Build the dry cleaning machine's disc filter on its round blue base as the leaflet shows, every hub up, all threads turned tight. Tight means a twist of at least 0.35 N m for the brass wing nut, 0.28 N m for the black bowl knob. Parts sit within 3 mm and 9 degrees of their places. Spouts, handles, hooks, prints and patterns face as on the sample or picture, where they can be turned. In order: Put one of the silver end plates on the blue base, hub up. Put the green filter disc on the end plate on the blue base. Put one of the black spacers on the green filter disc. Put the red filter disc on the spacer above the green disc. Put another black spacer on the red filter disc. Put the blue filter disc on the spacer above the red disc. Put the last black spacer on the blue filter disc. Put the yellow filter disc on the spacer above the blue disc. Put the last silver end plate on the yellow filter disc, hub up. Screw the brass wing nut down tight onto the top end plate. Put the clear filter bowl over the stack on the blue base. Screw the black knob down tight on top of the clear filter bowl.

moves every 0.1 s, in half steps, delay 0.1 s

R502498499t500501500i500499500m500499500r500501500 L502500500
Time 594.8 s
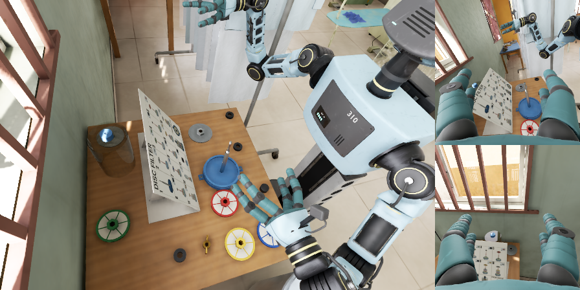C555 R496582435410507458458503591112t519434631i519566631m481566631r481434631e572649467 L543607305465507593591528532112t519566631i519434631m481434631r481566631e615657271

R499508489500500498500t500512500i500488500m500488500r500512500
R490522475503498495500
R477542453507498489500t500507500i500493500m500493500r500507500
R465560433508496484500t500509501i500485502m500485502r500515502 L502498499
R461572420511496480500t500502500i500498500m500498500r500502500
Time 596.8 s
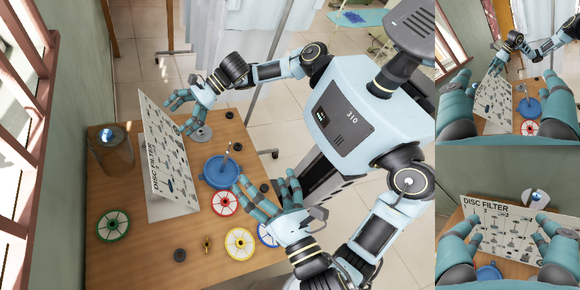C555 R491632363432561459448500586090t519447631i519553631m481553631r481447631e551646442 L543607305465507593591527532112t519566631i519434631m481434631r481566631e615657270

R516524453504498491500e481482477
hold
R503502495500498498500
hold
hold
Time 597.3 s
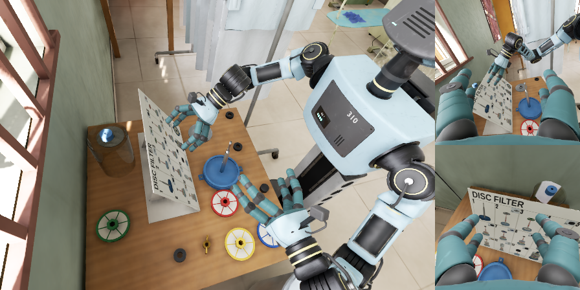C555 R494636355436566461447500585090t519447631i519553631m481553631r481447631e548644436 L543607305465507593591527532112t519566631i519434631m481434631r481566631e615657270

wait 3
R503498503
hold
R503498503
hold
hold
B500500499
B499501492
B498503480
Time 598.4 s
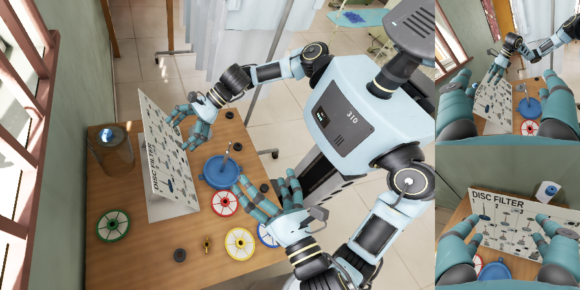C555 R494636355437566461447500585090t519447631i519553631m481553631r481447631e548644436 L543607305465507594591527532112t519566631i519434631m481434631r481566631e615657271

B497505467
B497507455
B496509444
B495510435
B495511429
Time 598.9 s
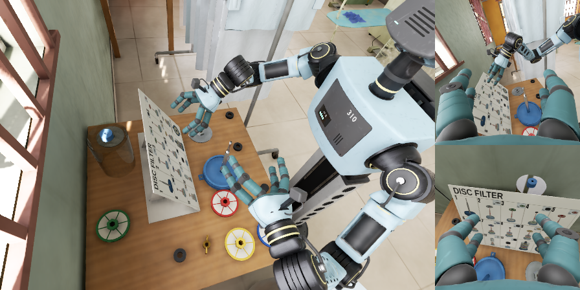C555 R495636372432566469459500591090t519447631i519553631m481553631r481447631e559644445 L537607316478507597594527519112t519566631i519434631m481434631r481566631e603657272

B495512425
B494512423
B494512424
B495511428
B495511434
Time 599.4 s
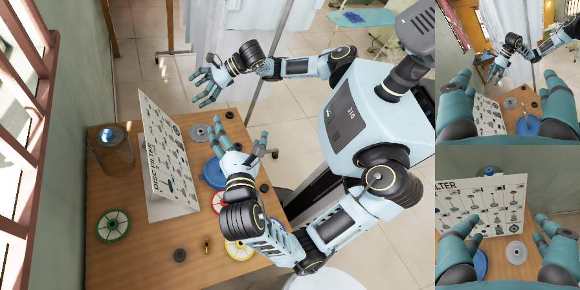C555 R505636406426566489485500599090t519447631i519553631m481553631r481447631e587644458 L530607340506507600596527493112t519566631i519434631m481434631r481566631e581657280

B495509442
B496507451
B497505463
B498504476
B499502490
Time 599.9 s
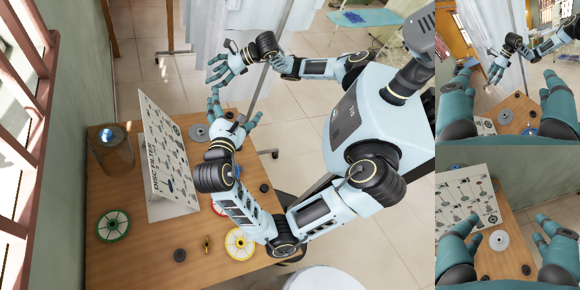C555 R518636428425566504506500600090t519447631i519553631m481553631r481447631e608644463 L529607358526507596592527473112t519566631i519434631m481434631r481566631e567657289

hold
L502500499
hold
hold
hold
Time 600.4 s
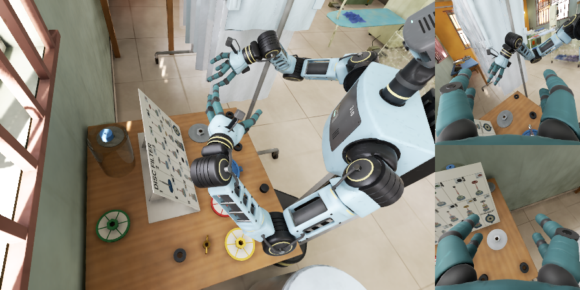C555 R519636430425566506507500600090t519447631i519553631m481553631r481447631e610644463 L529607360527507596592527472112t519566631i519434631m481434631r481566631e566657290

R502508500e500510500 L502508500e498508501
R502524500e500526500 L502524500e498524501
R502544500e500542500 L502542500e500542502
R502554500e502552500 L502554500e502552500
R502554500e500554500 L502554500e500554500
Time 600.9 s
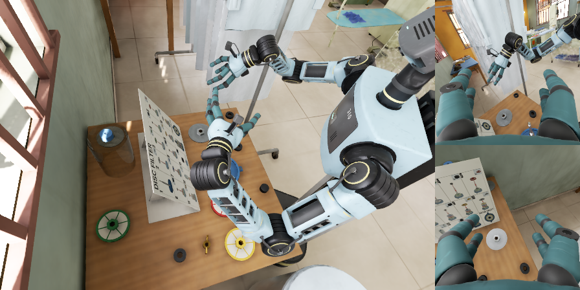C555 R519641430425566506507500600090t519447631i519553631m481553631r481447631e610648463 L529612360527507596592527472112t519566631i519434631m481434631r481566631e566660290

R502544499e496550499 L504546499e496548501
R504528499e496532499 L504526499
hold
hold
hold
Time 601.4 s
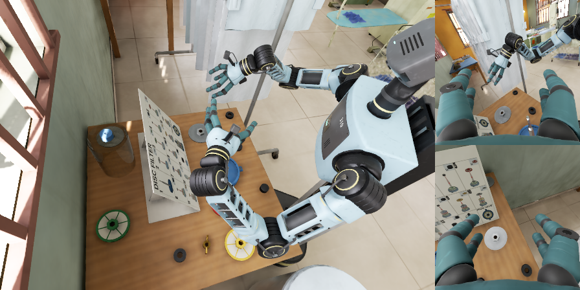C555 R519648430425566506507500600090t519447631i519553631m481553631r481447631e610656463 L529619360527507596592527472112t519566631i519434631m481434631r481566631e566669290

R499516496500492502500t500497500i500503500m500503500r500497500 L484502483498492500500t500495500i500505500m500505500r500495500
R493538488500484506500 L462502463496482499500
R489564479500472508500 L435502440494470499500t500495500i500505500m500505500r500495500
R487582472499464512500 L416500423492462498500t500495500i500505500m500505500r500495500
R483594469498458514500 L407500412491458496500t500495500i500505500m500505500r500495500
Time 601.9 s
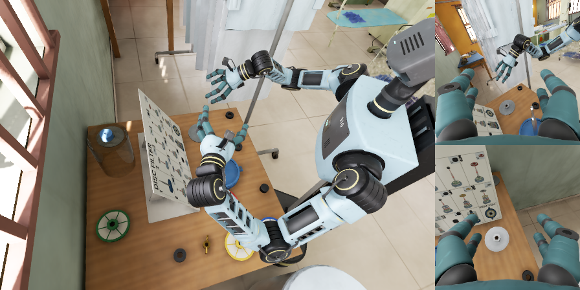C555 R517655427423564498497500600095t519444631i519555631m481555631r481445631e614659464 L521620353516509598595526482105t519561631i519439631m481439631r481561631e566668287

R483598469498456514500e549532500 L404502407491456496500t500499500i500501500m500501500r500499500
R481598468497456514500 L404506405491456496500t500495501i500509502m500509502r500491502
R481600468495456513500 L407512402489454493500t500499500i500501500m500501500r500499500
R481600468495456513500 L415520398488454491500t500493501i500511502m500511502r500489502
R483594471495458513500 L422526393486454488500t500487501i500519501m500519501r500481501e510482461
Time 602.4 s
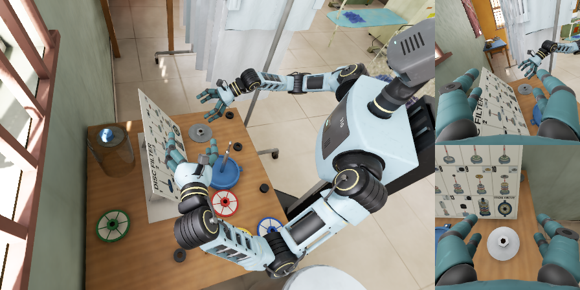C555 R513676419423556471465500594095t519444631i519556631m481556631r481444631e623665464 L500621333485516598597522511093t519555632i519446632m481446632r481554632e566663278

R487578478495466511500 L431536391485456486500t500501499i500498499m500498499r500502499e513484464
R489558485496476509500 L439544390486458484500
R494532492497486505500 L444548389486458482500
R499514496 L446552389486458482500
L444556395486458482500
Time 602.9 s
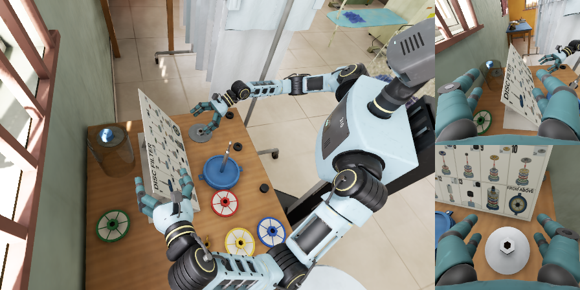C555 R510690415427550454447500585095t519444631i519556631m481556631r481444631e623666463 L485630308459528587591513539093t519555631i519446632m481446632r481554632e570659270

L441564407488456481500t500501500
L436574428490454481500e506500493
L430586451492454483500e502510507
L425596485493456486500e499520520
L425602512495458488500e495524530
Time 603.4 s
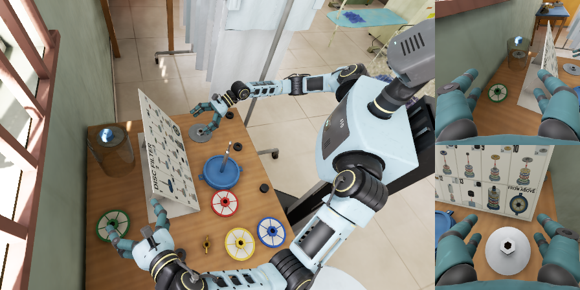C555 R510690415427550454446500584095t519444631i519556631m481556631r481444631e623666463 L471646291439540568576505565095t519556631i519444631m481444631r481556631e572658266

L426606533496460491500e490528541
L427606543496462493500e486528548
L427606550498462493500e479526557
L427604552497462495500e473520563
L427604552499464496500e467514572
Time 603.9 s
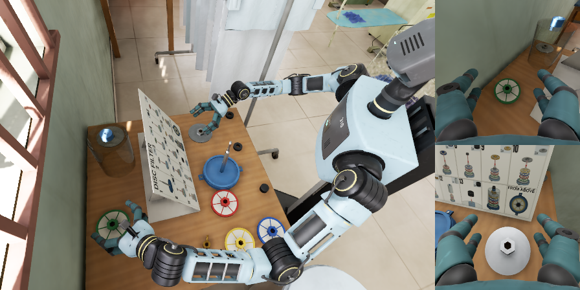C555 R510690415427550454446500584095t519444631i519556631m481556631r481444631e623666463 L454669297426547548555501584095t519556631i519444631m481444631r481556631e569663274

L429600550499464496500e460506575
L441586545499470496500e462500569
L456564536499476496500e467496558
L476536523
hold
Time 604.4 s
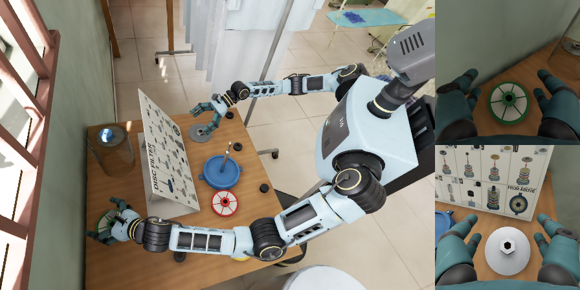C555 R510690415427550454446500584095t519444631i519556631m481556631r481444631e623666463 L440688305419550531535500594095t519556631i519444631m481444631r481556631e562664288

hold
hold
hold
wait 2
L503496503
L505496503
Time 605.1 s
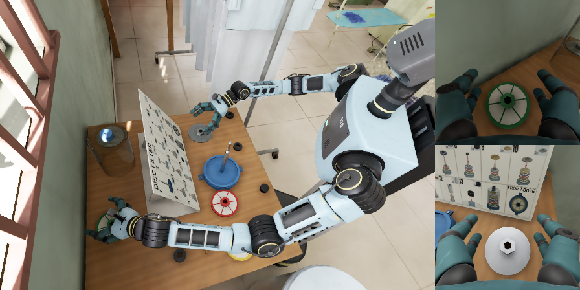C555 R510690415427550454446500584095t519444631i519556631m481556631r481444631e623666463 L439689306419550529534500594095t519556631i519444631m481444631r481556631e561664290

hold
hold
hold
R504516501500502500500t500505500i500494500m500494500r500506500
R504536501500506500500t500511500i500488500m500488500r500512500
R504556499500508500500t500511500i500488500m500488500r500512500
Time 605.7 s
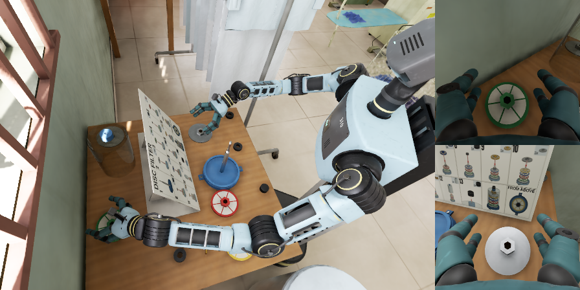C555 R510690415427550454447500585094t519445631i519555631m481555631r481445631e623666463 L439689306419550529534500594095t519556631i519444631m481444631r481556631e561664290

R504564499t500511500i500488500m500488500r500512500
R504560499500504500500t500511500i500488500m500488500r500512500
R504544501t500511500i500488500m500488500r500512500
R504526501t500511500i500488500m500488500r500512500
Rt500512500i500488500m500488500r500512500
